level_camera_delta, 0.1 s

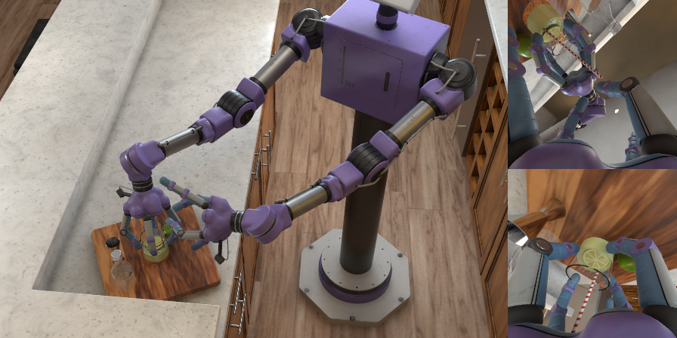R -359 1513 1149, 7 91 -40, 98 0 17, 73, tips 0 -46 178, 48 0 178, 0 47 178, -52 0 179. L -272 1357 1123, -94 17 29, -29 3 -96, 30, tips 0 25 179, 146 0 158, 0 -25 179, -145 0 159. Camera 1605, -3 72 69, 100 4 0

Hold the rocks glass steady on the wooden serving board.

R500500500500500500485t500508498i488500496m500488497r514500496 L530481492500501500501t500501500i500500500m500500500r498500498
